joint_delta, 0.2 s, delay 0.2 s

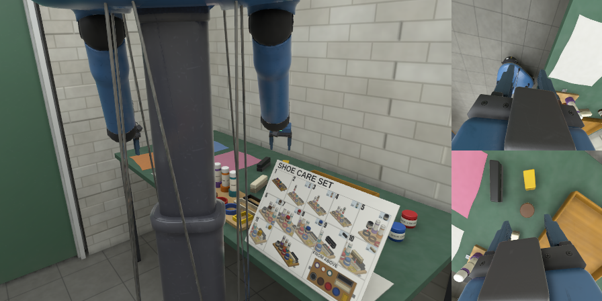R joints 12 29 63 0 -74 0, 664 -335 165, 30 -6 -95, -20 -98 0, 71. L joints 15 24 76 0 -100 23, 564 346 183, 0 0 -100, 62 -78 0, 51. Torso joints 837. Base. Camera -823 -110 680, 94 2 -33, 1 -100 -3

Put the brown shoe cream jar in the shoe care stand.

R500501506500493500500 L500502504500493500500 T477 B500500500
